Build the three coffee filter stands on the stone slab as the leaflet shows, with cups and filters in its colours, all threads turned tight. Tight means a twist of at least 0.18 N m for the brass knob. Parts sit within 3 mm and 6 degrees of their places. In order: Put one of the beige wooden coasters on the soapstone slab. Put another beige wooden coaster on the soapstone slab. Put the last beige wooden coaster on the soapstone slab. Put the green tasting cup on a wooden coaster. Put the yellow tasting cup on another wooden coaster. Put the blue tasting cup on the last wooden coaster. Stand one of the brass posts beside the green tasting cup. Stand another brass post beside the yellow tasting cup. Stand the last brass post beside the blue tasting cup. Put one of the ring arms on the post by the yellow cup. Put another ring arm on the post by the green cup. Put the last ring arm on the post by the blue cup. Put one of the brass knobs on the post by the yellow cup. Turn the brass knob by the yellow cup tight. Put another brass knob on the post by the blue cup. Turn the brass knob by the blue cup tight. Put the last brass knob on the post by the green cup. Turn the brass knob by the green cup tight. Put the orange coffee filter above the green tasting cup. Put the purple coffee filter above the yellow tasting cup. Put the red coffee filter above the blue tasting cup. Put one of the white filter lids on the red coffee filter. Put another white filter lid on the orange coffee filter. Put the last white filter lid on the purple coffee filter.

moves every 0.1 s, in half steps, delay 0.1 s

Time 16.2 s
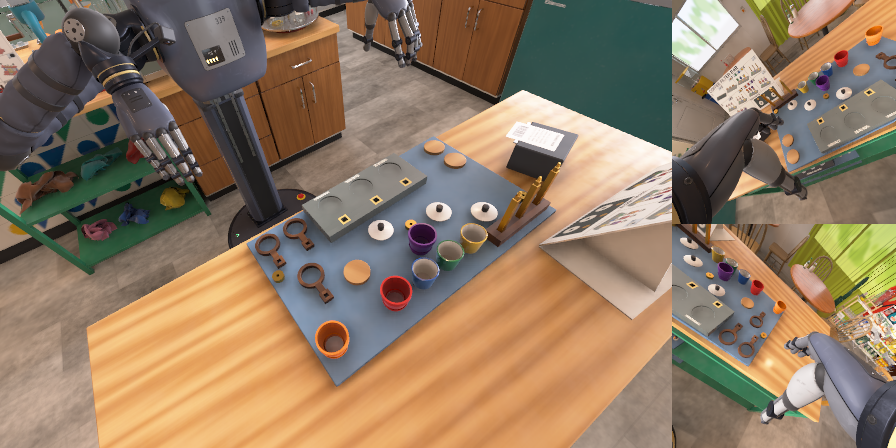C552 R417586368500600500561500421096t515488623i521606624m504606625r487607622l472604602e331572371 L519574430500600500439500579096t515512623i521394624m504394625r487393622l472396602e534562515

hold
B504500500
B516500500
B531500501
B544500501
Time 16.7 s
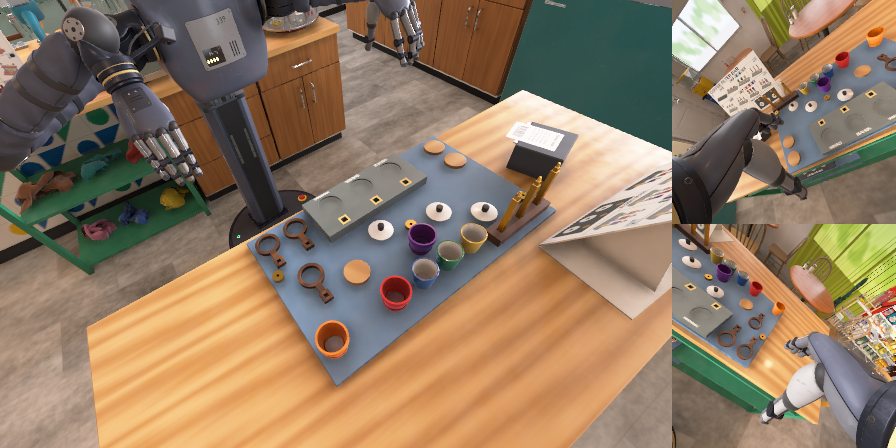C552 R419585366500600499561499421096t515488623i521606624m504606625r487607622l472604602e333572368 L521573427501600499439501579096t515512623i521394624m504394625r487393622l472396602e536562513

B552500501
B556500501
B555500501
B548500501
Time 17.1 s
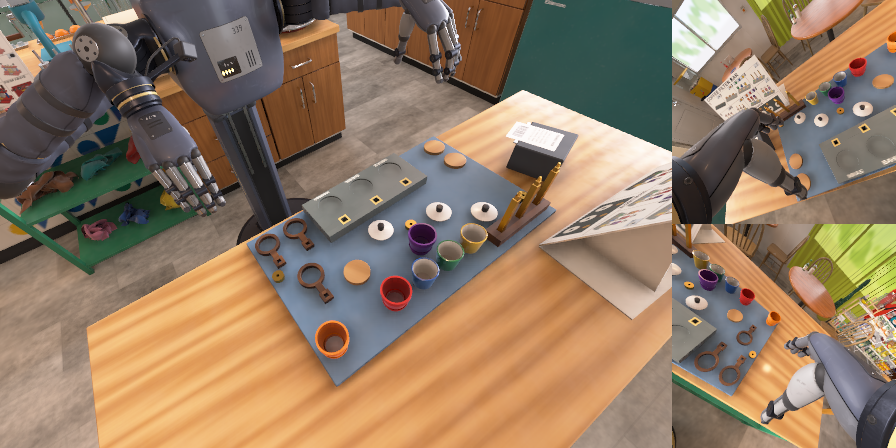C552 R437586344500600500561500421096t515488623i521606624m504606625r487607622l472604602e350572347 L538574406500600500439500579096t515512623i521394624m504394625r487393622l472396602e553562492

B537500500
B523500500
hold
hold
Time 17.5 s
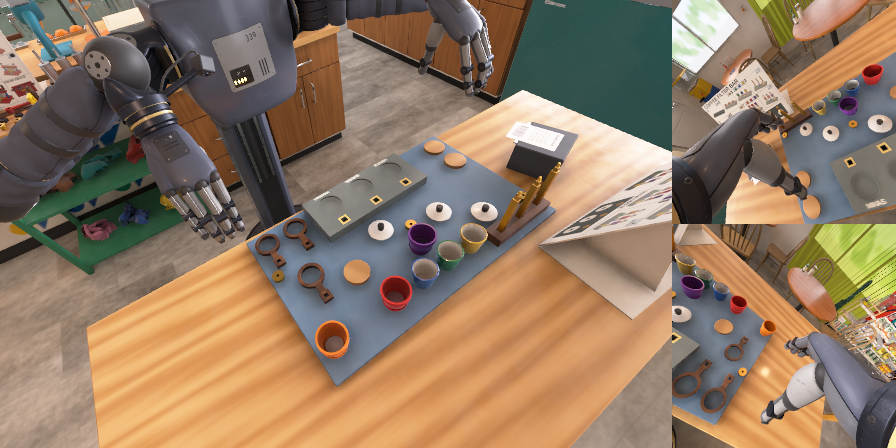C552 R444586335500600500561501421096t515488623i521606624m504606625r487607622l472604602e356572338 L546574397500600500439499579096t515512623i521394624m504394625r487393622l472396602e559562484

hold
hold
hold
hold
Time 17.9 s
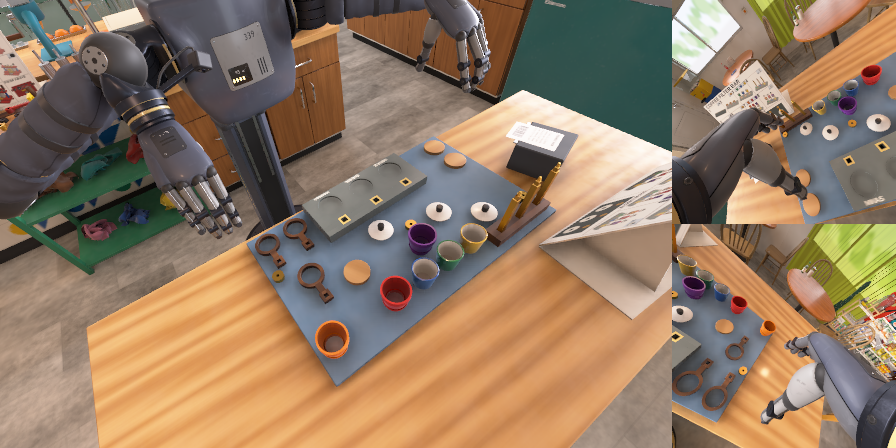C552 R443585336500600500561500421096t515488623i521606624m504606625r487607622l472604602e356572338 L545574398500600500439500579096t515512623i521394624m504394625r487393622l472396602e559562484

hold
hold
hold
Lr500504501
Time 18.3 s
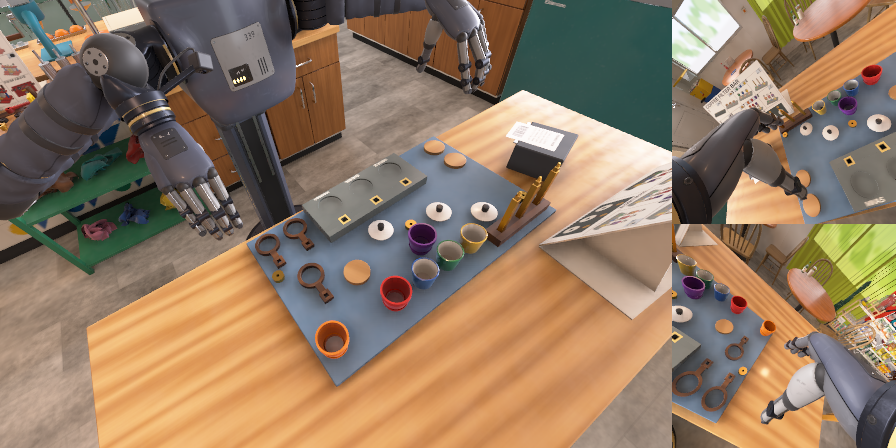C552 R443586336500600500561500421096t515488623i521606624m504606625r487607622l472604602e356572338 L545574398500600500439500579096t515512623i521394624m504394625r487393622l472396602e559562484

Li501500500m501500500r500524499l501512505
Li502500500m502500500r501558481l504543504
Li502500500r502560455l507563481
Lr503539450l506550456
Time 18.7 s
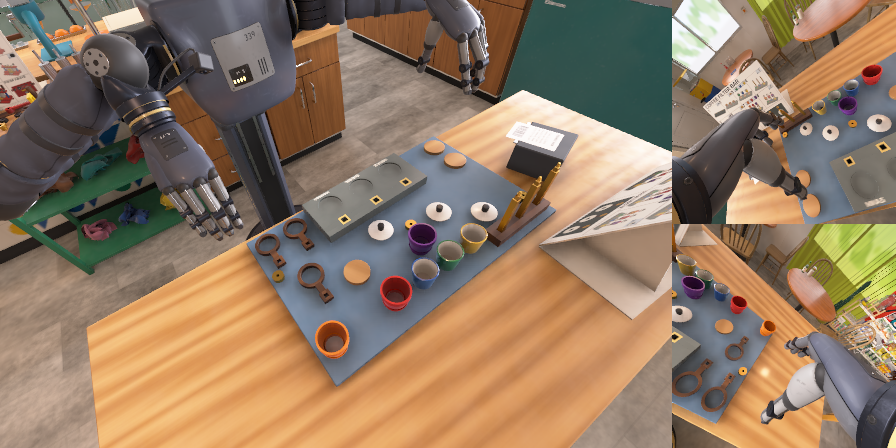C552 R443586336500600500561500421096t515488623i521606624m504606625r487607622l472604602e356572338 L545574398500600500439500579096t515512623i522395624m505394625r488437613l474425609e559562484

Ll503523457
Lr501501488l500502475
Lr500500496l500500494
L502506503500504500500t500495501i501509501m500506500r500499496l500499496
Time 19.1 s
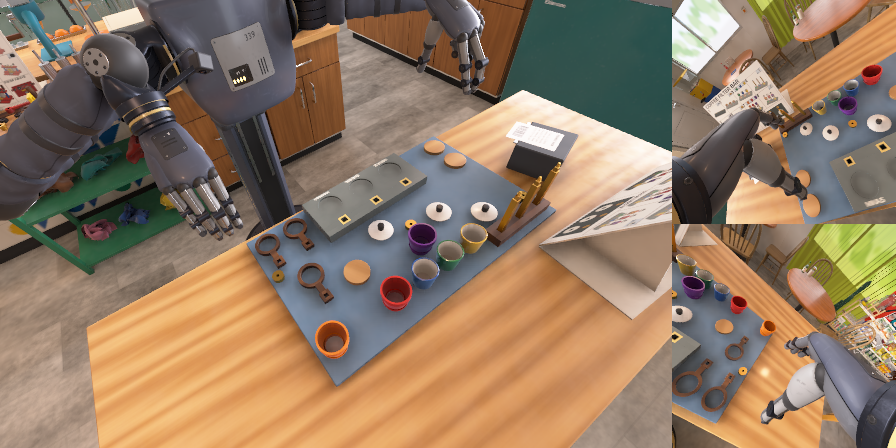C552 R443586336500600500561500421096t515488623i521606624m504606625r487607622l472604602e356572338 L545574398500600500439500579096t515512623i523394624m506394625r490461570l478462562e559562484

L509526509500514500500t500488501i501515501m500512500
L520552516500526500500i500514501m500512500
L533580525500538500500t500489500i500504500m500511500
L540596530498548501500t500494500i500503500m500505500
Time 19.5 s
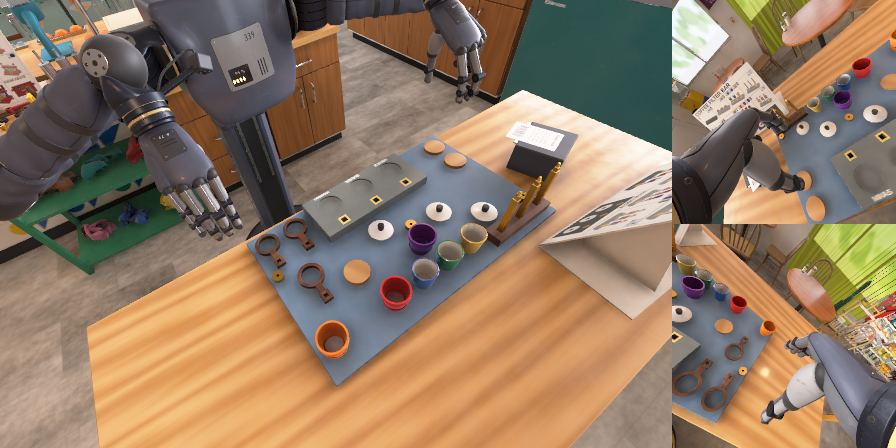C552 R443586336500600500561500421096t515488623i521606624m504606625r487607622l472604602e356572338 L548582400500600500451500587079t515501624i524409626m506406625r490460566l478461559e559565490

L543604531498552501500i500501500m500501500
L541606532498554501500t500492501i500506500m500503500r500500498l501500499
L541608532500554500500t500499500i500501500m500502500r500500499l501500500
L543604531499550498500
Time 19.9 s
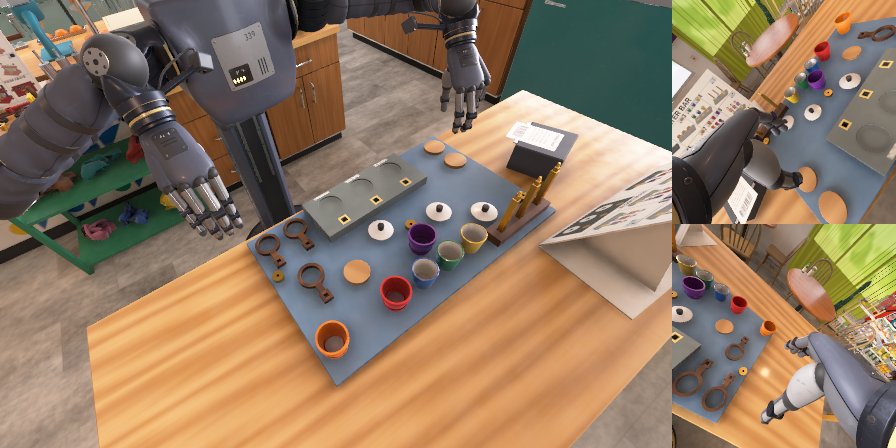C552 R443586336500600500561500421096t515488623i521606624m504606625r487607622l472604602e356572338 L557604407500600500488500599067t515493625i524413626m506410625r490460565l479461559e555570508

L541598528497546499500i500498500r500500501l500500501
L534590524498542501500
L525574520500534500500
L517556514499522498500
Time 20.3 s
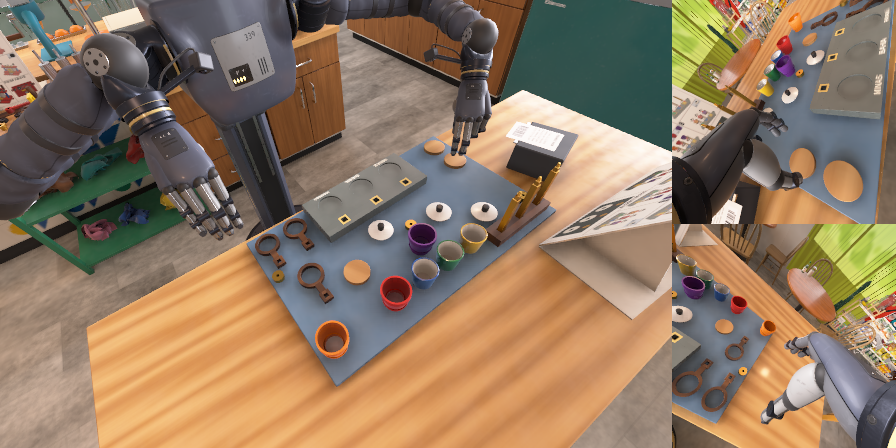C552 R443586336500600500561500421096t515488623i521606624m504606625r487607622l472604602e356572338 L565625413499600499521501598069t515495624i524411626m506411625r490460566l479461560e552574513

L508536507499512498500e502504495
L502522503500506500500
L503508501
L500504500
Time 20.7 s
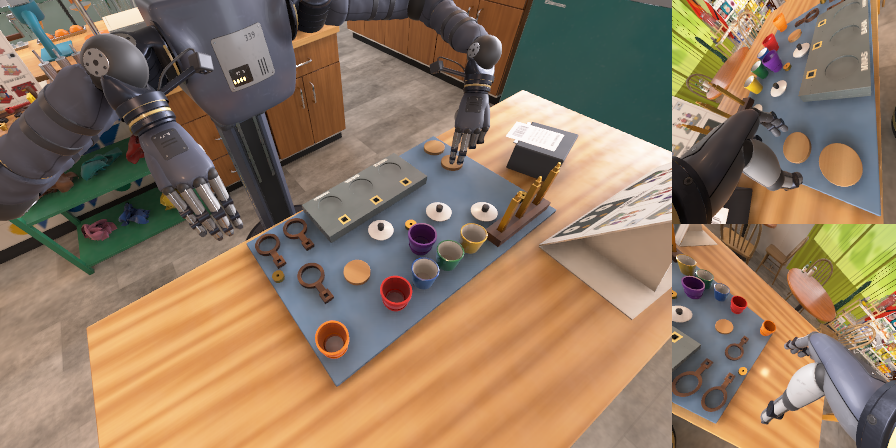C552 R443586336500600500561500421096t515488623i521606624m504606625r487607622l472604602e356572338 L566632414500600499529501596069t515495624i524411626m506411625r490460566l479461560e553576512

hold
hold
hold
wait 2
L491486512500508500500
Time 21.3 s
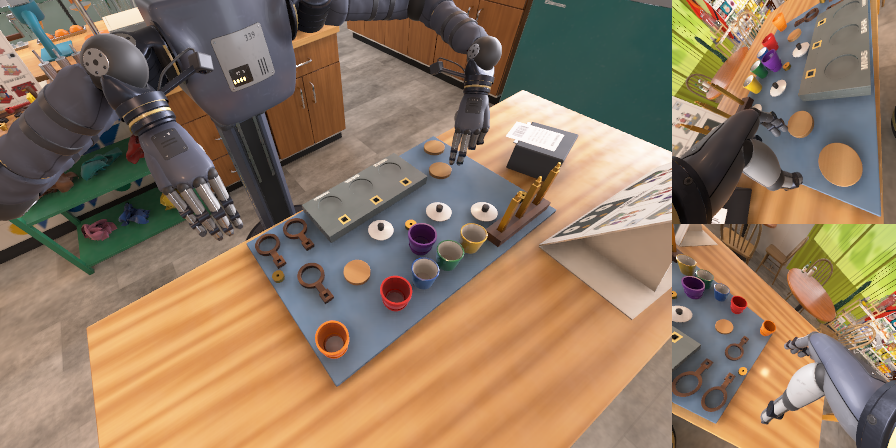C552 R443586336500600500561500421096t515488623i521606624m504606625r487607622l472604602e356572338 L566633414500600499529501596069t515495624i524411626m506411625r490460566l479461560e553576512

L482476529500520500500
L465484552500534500500
L453498568502544499500
L460508559500538500500
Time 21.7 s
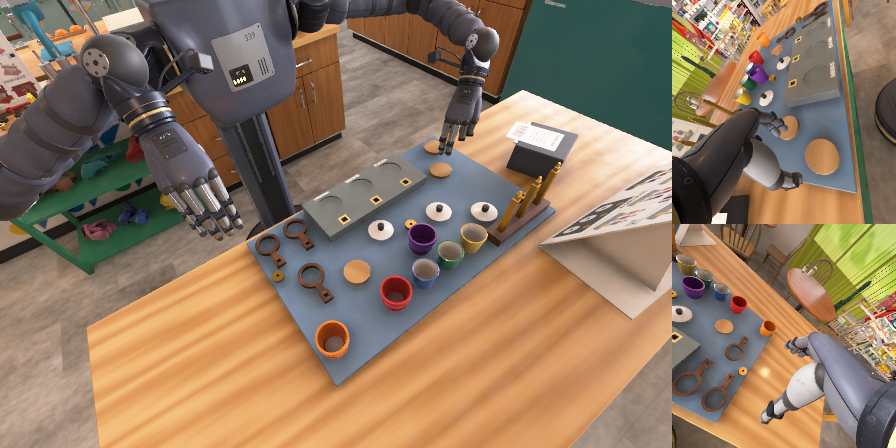C552 R443586336500600500561500421096t515488623i521606624m504606625r487607622l472604602e356572338 L559630424500600499550500586069t515495624i524411626m506411625r490460566l479461560e550572518

L475514537500526500500
L486516517
L496512505501504502500
hold
